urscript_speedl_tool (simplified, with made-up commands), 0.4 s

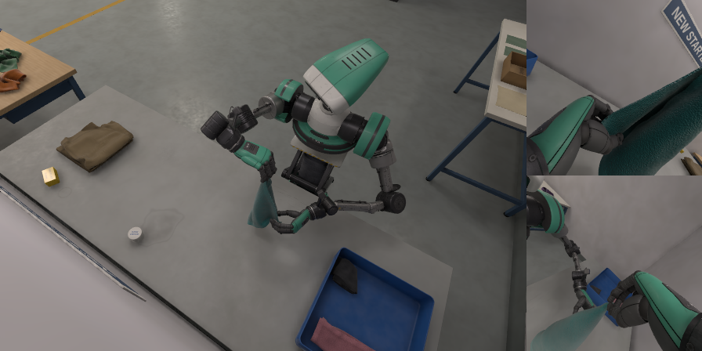R 40 698 496, 24 96 -11, 92 -26 -31, 0, tips 17 44 122, 21 58 126, 5 53 123, -12 51 122, -27 54 110. L 90 956 460, -94 21 27, 28 2 96, 12, tips 15 -34 125, 21 -62 125, 4 -60 125, -13 -61 122, -27 -62 109. Base. Camera 1161, 4 82 57, 100 -5 0

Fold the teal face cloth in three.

right: speedl(in_tool([0.000, 0.000, 0.000, 0.00, 0.00, 0.00]), a=5)
right: rq_move(255)
right: set_thumb([0.000, 0.000, 0.000])
right: set_index([0.000, 0.000, 0.000])
right: set_middle([0.000, 0.000, 0.000])
right: set_ring([0.000, 0.000, 0.000])
right: set_little([0.000, 0.000, 0.000])
left: speedl(in_tool([0.000, 0.003, -0.002, 0.09, 0.01, -0.04]), a=5)
left: rq_move(255)
left: set_thumb([-0.002, -0.016, 0.000])
left: set_index([0.000, 0.015, 0.000])
left: set_middle([0.000, 0.017, 0.000])
left: set_ring([0.000, 0.020, 0.000])
left: set_little([0.000, 0.020, 0.000])
set_base([0.000, 0.000, 0.000])
